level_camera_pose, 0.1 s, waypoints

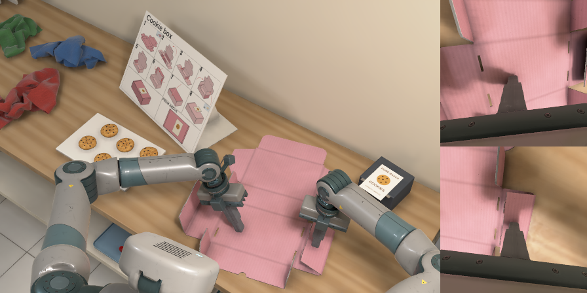R 237 1540 1014, -8 100 3, 93 9 -35, 0. L 23 1566 1085, 33 94 -11, 88 -35 -32, 0. Base. Camera 1581, -1 75 67, 100 2 0
R559885504492600503593509465000 L506891521533594489588465468000 B500500500

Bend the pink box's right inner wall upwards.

R573870499493600503593508465000 L505895521531594488588466468000 B500499500
